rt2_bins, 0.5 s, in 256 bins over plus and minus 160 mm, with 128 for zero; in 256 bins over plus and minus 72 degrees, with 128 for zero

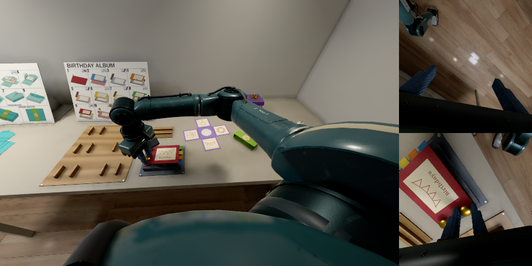R 456 -37 56, 0 0 -100, -61 79 0, 21. L 164 571 236, 0 0 -100, 0 100 0, 110. Base. Head -33 44. Camera 98 -45 471, 61 -39 -70, -54 -84 0

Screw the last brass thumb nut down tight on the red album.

0 128 127 128 128 128 22 226 128 128 128 128 128 128 0 128 128 128 128 128
